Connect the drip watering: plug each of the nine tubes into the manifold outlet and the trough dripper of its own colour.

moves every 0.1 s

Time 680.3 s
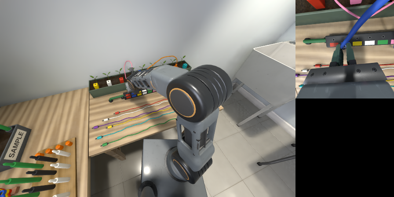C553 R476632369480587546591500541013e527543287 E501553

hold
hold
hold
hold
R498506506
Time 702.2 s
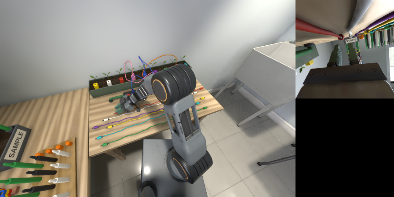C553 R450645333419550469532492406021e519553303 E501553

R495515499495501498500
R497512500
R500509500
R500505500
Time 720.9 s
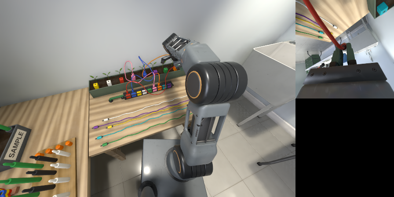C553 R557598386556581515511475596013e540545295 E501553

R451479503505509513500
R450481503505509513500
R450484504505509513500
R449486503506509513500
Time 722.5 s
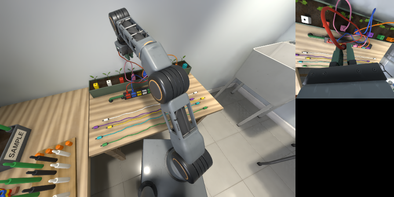C553 R471584391499596530574481565013e516557306 E501553

R449507501505508513500
R455517499505508513500
R464528496506509513500
R482541494506509513500
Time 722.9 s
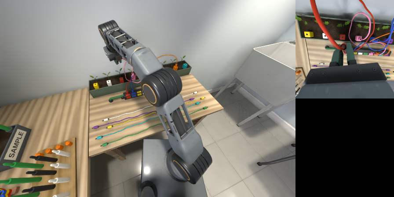C553 R453592390486592538584491553013e511558305 E501553

R496549493506508513500
R505549494504506510500
R505543495503504507500
R503536497
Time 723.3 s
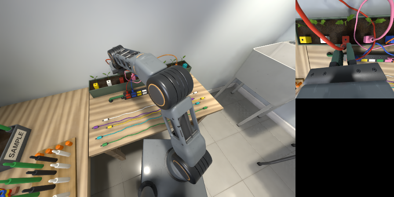C553 R454612387478587544589499546013e516552299 E501553

R502527498500501501500
R501514500
R501505500
hold
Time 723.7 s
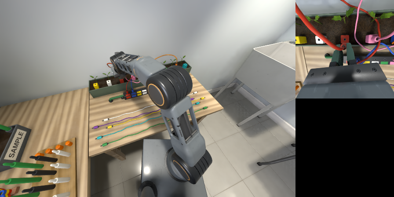C553 R455617387478587544589500545013e515553300 E501553

hold
R498507506500500501500
R496513510500500502500
R496515509
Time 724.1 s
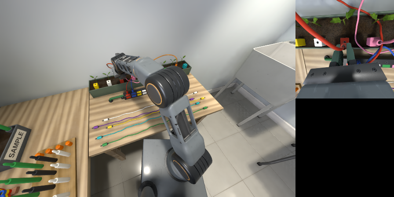C553 R454621390476587544589501545013e514554301 E501553

R498510504
R499507502
R499505503
R499505501
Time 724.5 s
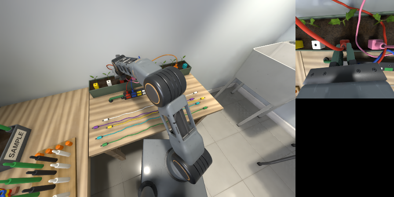C553 R453623391476586544589501545013e513556303 E501553

R500507500
hold
hold
hold
R501510499498500499500
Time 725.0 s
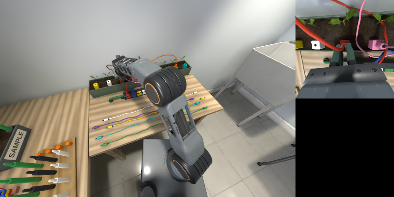C553 R453624391476586545589501546013e513556303 E501553

R501515499497500498500
R501518499496500498500
R501521499
R501525499495500497500
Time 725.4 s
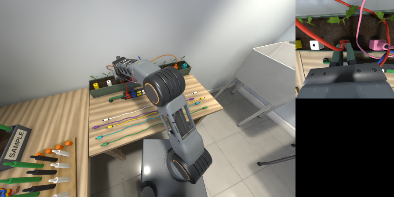C552 R453626391475586544589502546014e513557305 E501553

R501527499494500496500
R502526498
R502527498
R502527498
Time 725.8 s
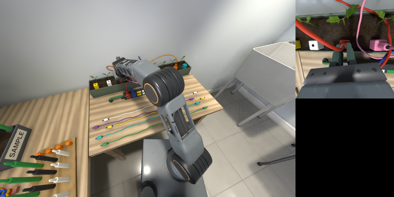C552 R452627392476586545589501546014e512557305 E501553

R502526498
R502519498495500497500
R501512499497500498500
R501505499498501499500
R501499499499501499500
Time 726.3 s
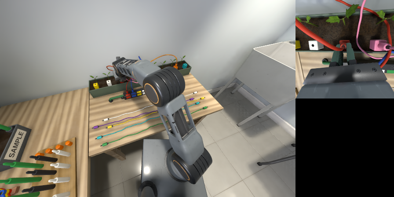C553 R453626391476586545589501546013e513557304 E501553

R501498499
R501498499500500500500
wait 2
R501498499500500500519
hold
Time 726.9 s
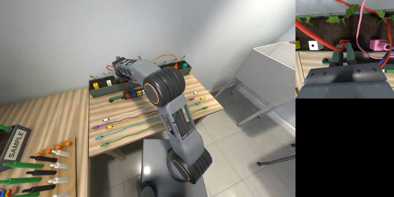C553 R453626391476586544589501546013e513556304 E501553

hold
hold
hold
hold
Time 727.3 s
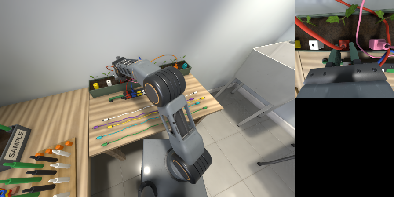C553 R453626391476586545589501546031e513556304 E501553

hold
hold
R500499500
R502495497
R505490492
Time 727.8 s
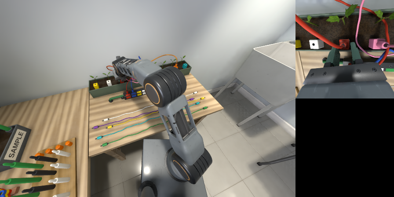C553 R454625390476586545589501545032e513556303 E501553

R507485487499501500500
R508482484497503501500
R508479481492506503500
R509477479488509504500
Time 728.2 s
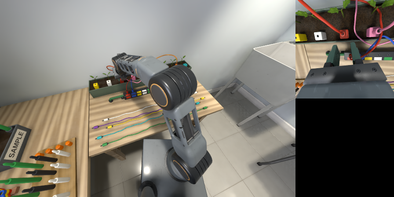C553 R457617383476589539592507540032e517551298 E501553

R510476478485512504500
R510477477485512504500
R509478477485512505500
R509479476485512505500
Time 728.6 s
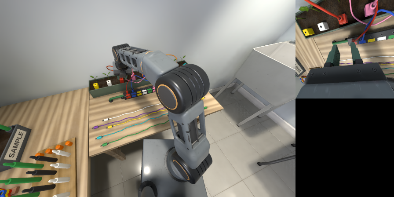C553 R461607373476594524596520520032e521547293 E501553

R507482474485512505500
R504486471485512504500
R499490469485512504500
R495494469485512505500
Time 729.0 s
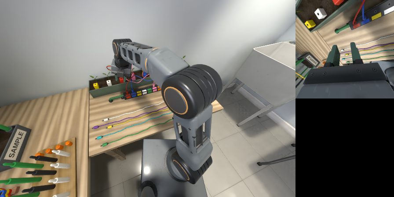C553 R461602361472596509596528498032e524544289 E501553

R493498469485512505500
R491501469485511505500
R489503470485511505500
R487505471485512505500
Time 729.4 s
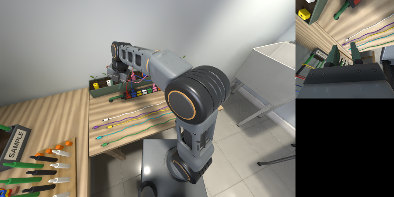C553 R457602348465594494592532476032e526543285 E501553

R487506473485512504500
R487507473485512504500
R486509475485512505500
R486511476486512505500
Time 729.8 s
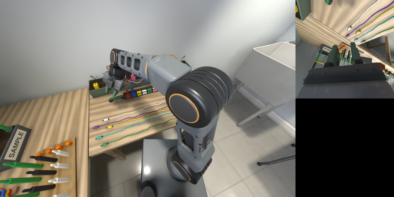C553 R452605339458589483584531456032e526542283 E501553

R487514477485511505500
R487516479485511505500
R487518482486512505500
R488520484486512505500
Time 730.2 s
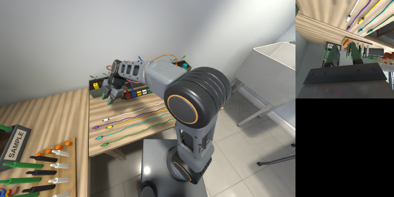C553 R446613329447580472571524434032e525542283 E501553

R489523486485512505500
R490525488485512505500
R490526490486512505500
R491526492486512505500
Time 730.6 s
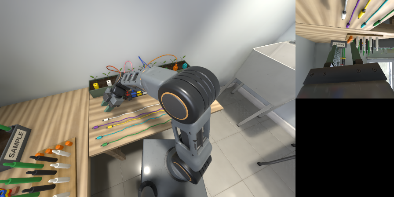C553 R441623324436569466557513419032e522544286 E501553

R491528494485511505500
R492528496486511505500
R494526498486512505500
R496523500486512504500
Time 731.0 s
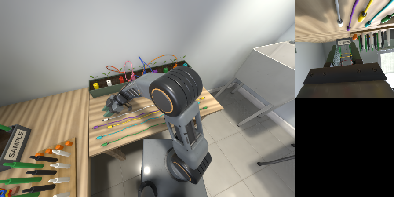C553 R438634322426557465542498409032e517548292 E501553

R497519501487511504500
R497514501490509504500
R499508500494505502500
hold
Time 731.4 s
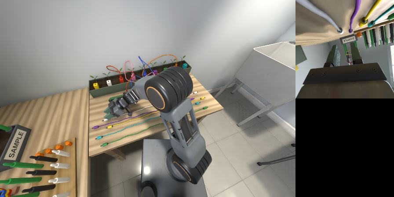C553 R438639322420550466532488406032e514551296 E501553

hold
R496504499502500501489
R492508498504500502500
R491513497505500502500
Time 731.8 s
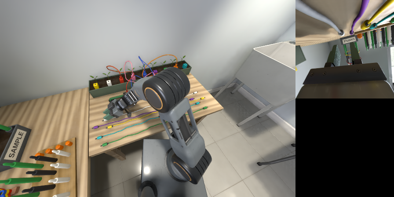C553 R436642322419550468533492406025e513552297 E501553

R493514497505500502500
R495516497505500502500
R497515498505500502500
R499512499
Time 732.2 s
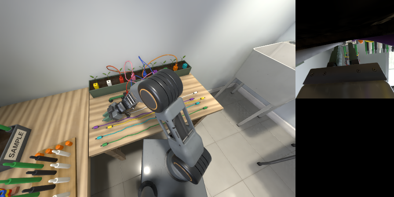C553 R434648321418550471533499406021e510555299 E501553

R500510500
hold
hold
R501501500501500500479
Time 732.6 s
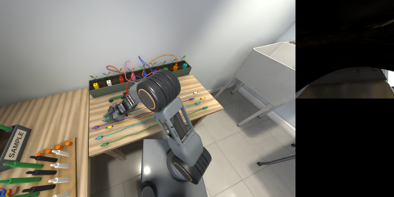C553 R434650321418549471533500406022e509556300 E501553

hold
hold
hold
hold
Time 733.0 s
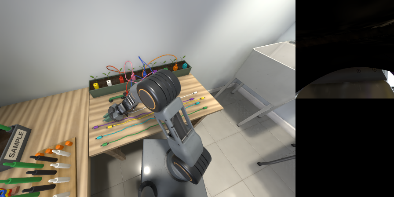C553 R434650321418549472533500406013e509556299 E501553

hold
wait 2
R500492500
R500483501500499499500
R501472501503497498500
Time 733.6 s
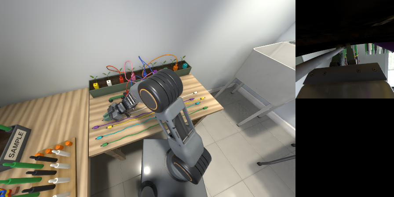C553 R434646321418550471533500406013e510554298 E501553

R503466502507495497500
R505461503510492496500
R507458505513490494500
R510458508514489493500
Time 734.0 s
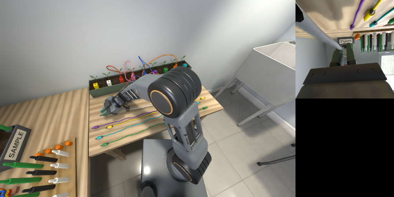C553 R436631322425559470543510410013e518547290 E501553

R514460509514489493500
R518463511514489493500
R521467513514489493500
R525470514514488493500
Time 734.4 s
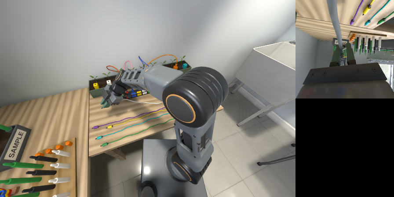C553 R443615327436572473558523422013e525542283 E501553

R527474515514488494500
R529478517514489494500
R531482518514489493500
R533486518514489493500
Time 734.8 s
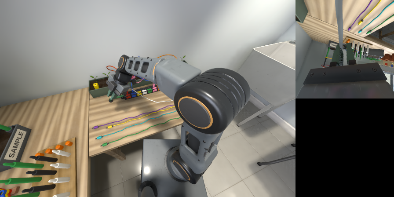C553 R455606334447582479572531438013e530541280 E501553

R533489518514489493500
R534492518515489493500
R534494518515488493500
R534496518514489493500
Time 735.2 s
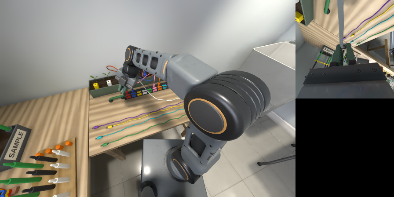C553 R469602341458590489584534458013e534539277 E501553

R533498519514489493500
R533499519514489493500
R533499519514489493500
R533500520515489493500
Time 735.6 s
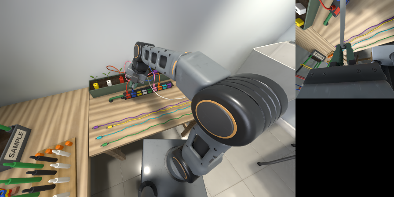C553 R483601349467595502592532479013e537539274 E501553

R532502521515489493500
R531505523514489493500
R528508524514489493500
R523514526514489493500
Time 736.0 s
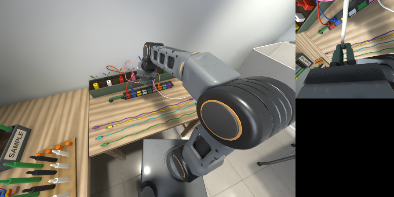C553 R496603359475595517597525500012e539538273 E501553

R516520526515489493500
R505527524515489493500
R495532521515489494500
R490535518514489494500
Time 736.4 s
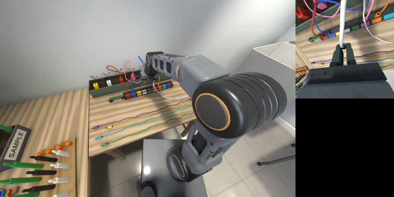C553 R499613369480592533597513520012e537539277 E501553

R491536516514490494500
R493534513512491495500
R494530509509493496500
R496525507505497498500
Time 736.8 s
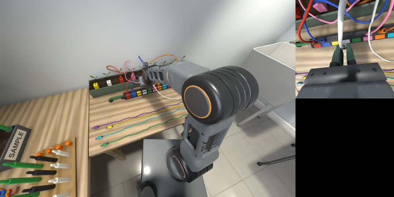C553 R496627374482587545594501534012e534541284 E501553

R497519505
R498512502
hold
R500500500
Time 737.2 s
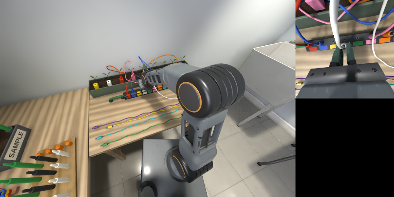C553 R495633375483587547594500535013e532542287 E501553

hold
hold
hold
hold
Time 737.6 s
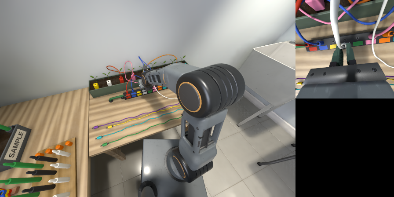C553 R495633376482587547594500535013e532542287 E501553

R499506505
R498511509501500500500
R498512509
R498508505
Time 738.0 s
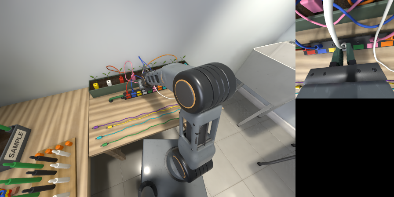C553 R495636378483586547594500535013e531544291 E501553

R499506503
R499505502
R500506501
R500506500
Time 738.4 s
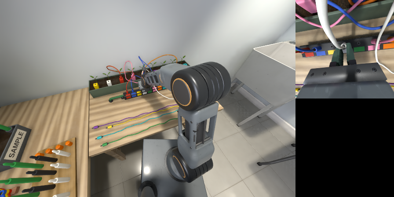C553 R494638379482586547594500535013e530545293 E501553

R500506499
hold
hold
R500505500
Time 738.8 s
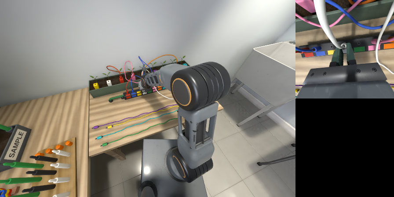C553 R494638379482586548594500535013e530545293 E501553

hold
R501509499497500499500
R501512499
R501515499496500499500
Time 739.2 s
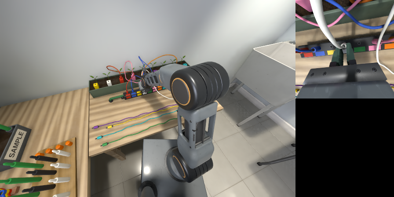C553 R494639379482586548594500535013e530545294 E501553

R501517498
R501521499496500498500
R501523498495500498500
R501524498
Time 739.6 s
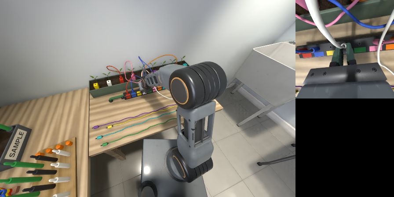C552 R494641380482586547594501535013e529546295 E501553

R501521498
R501521498494500497500
hold
R501514498496500498500
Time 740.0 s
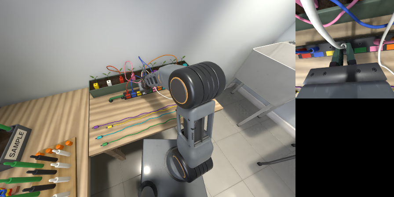C552 R494641380482586547594500535013e529546296 E501553

R501508498497500499500
R501503499498500500500
R501498499499500500500
R501497499500500500500
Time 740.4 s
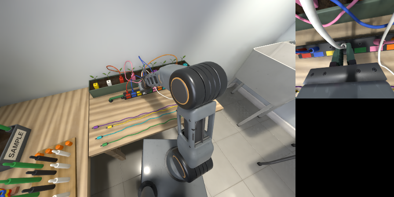C553 R494641379482586547594500535013e530545294 E501553

hold
hold
R501497499500500500519
hold
hold
